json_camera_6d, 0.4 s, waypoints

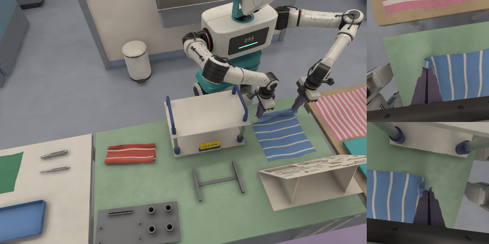R 398 -42 1312, 8 53 84, -20 -82 54, 3. L 592 -79 1326, -7 56 82, 19 82 -54, 2. Base. Camera 1142, -5 -58 -81
{"right": {"position": [0.398, -0.042, 1.312], "rotation": [-0.976, 0.213, -0.037, -0.199, -0.818, 0.540], "gripper": 0.003}, "left": {"position": [0.592, -0.079, 1.326], "rotation": [0.979, -0.122, 0.166, 0.194, 0.818, -0.542], "gripper": 0.002}, "base": [0.000, 0.000, 0.000]}

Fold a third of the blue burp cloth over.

{"right": {"position": [0.411, 0.022, 1.296], "rotation": [-0.977, 0.209, -0.042, -0.200, -0.834, 0.515], "gripper": 0.004}, "left": {"position": [0.606, -0.015, 1.309], "rotation": [0.978, -0.129, 0.161, 0.195, 0.835, -0.515], "gripper": 0.004}, "base": [0.000, 0.000, 0.000]}
